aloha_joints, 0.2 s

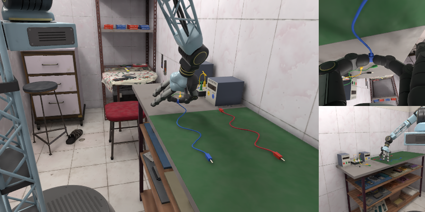R joints 84 75 53 113 130 -33 31, 541 -256 899, 21 46 -86, -81 58 11, 6, tips 0 -17 156, 30 105 172, 0 12 160, -30 99 175. Torso joints 687. Camera -100 -922 1242, 58 72 -37, 78 -62 2
[1.473, 1.301, 0.919, 1.978, 2.260, -0.573, 0.545, 0.04, 0.000, -0.017, 0.156, 0.030, 0.105, 0.172, 0.000, 0.012, 0.160, -0.030, 0.099, 0.175, 0.687]

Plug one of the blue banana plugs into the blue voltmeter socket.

[1.471, 1.289, 0.925, 1.981, 2.278, -0.568, 0.576, 0.00, 0.000, -0.012, 0.154, 0.030, 0.105, 0.171, 0.000, 0.003, 0.156, -0.030, 0.099, 0.175, 0.687]
